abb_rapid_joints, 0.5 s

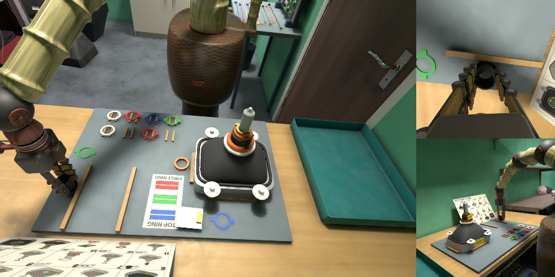R joints 21 63 16 44 0 57 -128, 779 -288 814, -1 0 -100, 96 30 0, 33. Torso joints 253. Base. Camera 1040 97 1400, -66 -1 -75, -13 99 10
MoveAbsJ [21.1,63.0,15.7,44.4,0.0,56.8,-128.3], vmax, fine, tool0;
g_MoveTo 33.2;
Set_torso [253.4];
Set_base [0.0,0.0,0.0];

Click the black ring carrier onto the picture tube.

MoveAbsJ [16.5,47.8,20.5,57.4,0.4,54.5,-123.9], vmax, fine, tool0;
g_MoveTo 26.1;
